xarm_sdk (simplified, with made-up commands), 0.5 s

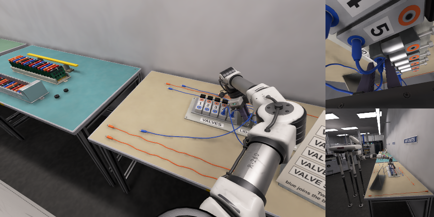R 866 -151 70, -16 -62 -77, 97 -25 0, 21. Base. Camera 246 33 592, 67 29 -69, 39 -92 0
arm.set_servo_cartesian([866.0, -151.5, 70.2, 179.8, 39.9, 75.2])
arm.set_gripper_position(164)
base.move(0.0, 0.0, 0.0)

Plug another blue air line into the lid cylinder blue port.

arm.set_servo_cartesian([880.7, -128.3, 128.6, 179.9, 40.2, 76.3])
base.move(0.1, 0.0, 0.0)
